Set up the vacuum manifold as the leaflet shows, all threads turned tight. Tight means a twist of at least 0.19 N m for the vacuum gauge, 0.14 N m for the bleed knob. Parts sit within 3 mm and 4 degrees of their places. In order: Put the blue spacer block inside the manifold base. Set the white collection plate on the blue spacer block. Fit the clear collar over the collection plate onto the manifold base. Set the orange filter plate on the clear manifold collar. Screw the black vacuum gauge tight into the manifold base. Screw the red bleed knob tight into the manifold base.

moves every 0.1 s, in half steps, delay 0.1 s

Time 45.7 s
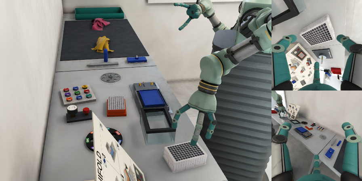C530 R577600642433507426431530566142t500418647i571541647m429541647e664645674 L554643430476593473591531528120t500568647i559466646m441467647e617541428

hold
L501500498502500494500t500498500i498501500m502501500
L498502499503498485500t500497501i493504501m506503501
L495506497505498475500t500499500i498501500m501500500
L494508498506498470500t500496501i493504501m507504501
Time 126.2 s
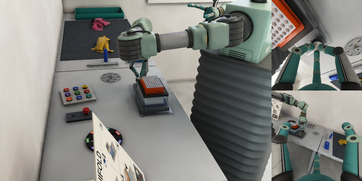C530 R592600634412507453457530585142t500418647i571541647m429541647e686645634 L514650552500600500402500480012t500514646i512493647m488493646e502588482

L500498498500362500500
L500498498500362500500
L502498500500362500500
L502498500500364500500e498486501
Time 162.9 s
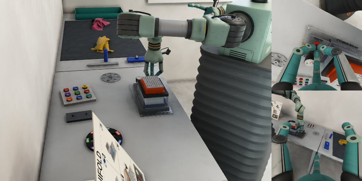C530 R592599634412507453457530585142t500418647i571541647m429541647e686645634 L529654555500600500584500446006t500510646i509494646m490494647e501572495

L499512498500646500500t500501500
L499512496500648500500i501500500m501500500
L500512498500648500500
L500512498500648500500i501500501
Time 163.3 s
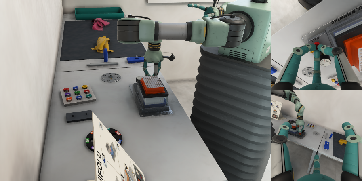C530 R592600634412507453457530585142t500418647i571541647m429541647e686645634 L529654555500600500512500401006t500511646i509495646m490495646e501577494

L500512498500646500500m501499501
L500512498500646498500t500499500i499500500m502500500
L500512498500646498500
L500512498500648500500i498500499m502499499
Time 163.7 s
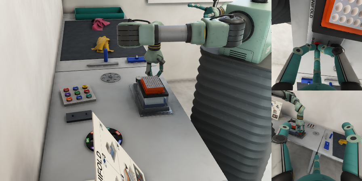C530 R592600634412507453457530585142t500418647i571541647m429541647e686645634 L529654555500600500430500428005t500511646i509496646m491496646e501580493

L500512498502648500500
L502512499502648500500
L502510499500646498500e504542491
L504510499500646498500e505540495
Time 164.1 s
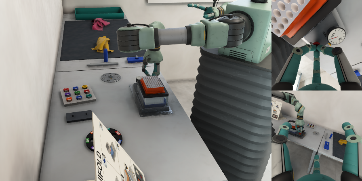C530 R592600634412507453457530585142t500418647i571541647m429541647e686645634 L528655555500600501400500509003t500510645i508495645m493495645e501584492

L504510499500648498500
L505510497500648500500
L505510497500648500500
L505510497500646500500
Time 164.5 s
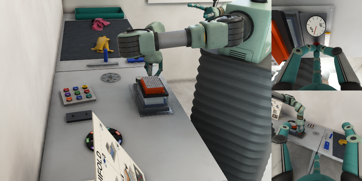C530 R592600634412507453457530585142t500418647i571541647m429541647e686645634 L528655555500600501445499583002t500509645i508495645m493495645e502589491

L505510497500648498500
L505510497498648500500
L503508497498648500500
L503506495500638500500
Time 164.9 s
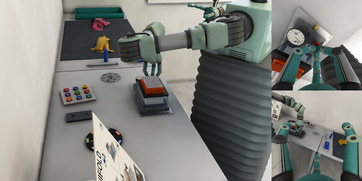C530 R592600634412507453457530585142t500418647i571541647m429541647e686645634 L529655556500600501530499595002t500509645i508495645m493495645e502592490

L503504495500598498500
hold
hold
hold
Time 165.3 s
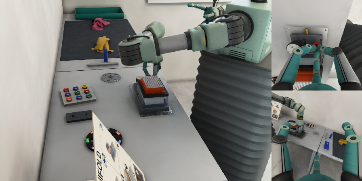C530 R592600634412507453457530585142t500418647i571541647m429541647e686645634 L529655556501600501574499567002t500509645i507495645m493495645e503595490

hold
L501494496498452500500
L501484496498402500500
L501484496498366500500
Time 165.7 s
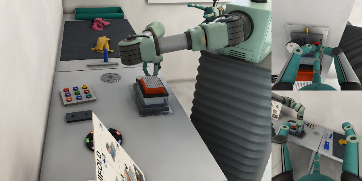C530 R592600634412507453457530585142t500418647i571541647m429541647e686645634 L529655555501600500564499577003t500510646i508495645m492495645e503595490

L502488499500358500500i502499501m498499501
L502496499500360500500
L500496498500400500500
Lm499500501
